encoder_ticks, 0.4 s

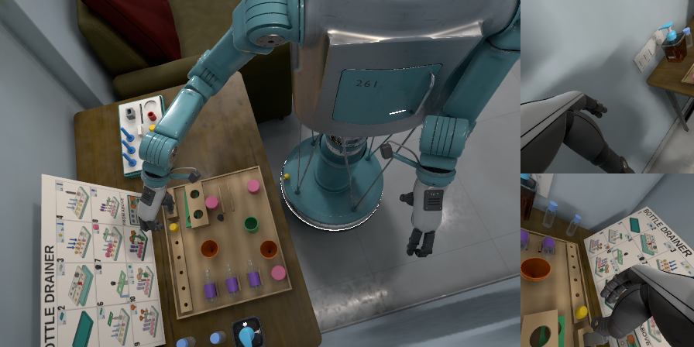R joints -15 31 36 114 28 -74 18, 339 -543 859, -1 0 -100, 83 -56 -1, 35, tips 15 22 124, 24 72 125, 6 72 125. L joints 25 -8 -38 126 -20 -115 27, 408 37 975, 0 0 -100, -100 0 0, 96, tips 15 12 123, 21 -106 124, 4 -106 125. Torso joints 330. Base. Camera 593 -231 1717, -39 -6 -92, 1 100 -7
1873,2399,2459,3350,2365,1210,2257,35,15,22,124,24,72,125,6,72,125,2331,1952,1614,3483,1825,739,2351,96,15,12,123,21,-106,124,4,-106,125,330,0,0,2048

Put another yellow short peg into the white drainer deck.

1907,2359,2411,3308,2273,1237,2311,36,15,22,124,24,72,125,7,71,125,2331,1952,1615,3483,1825,739,2351,96,15,12,123,21,-106,124,4,-106,125,330,0,0,2048
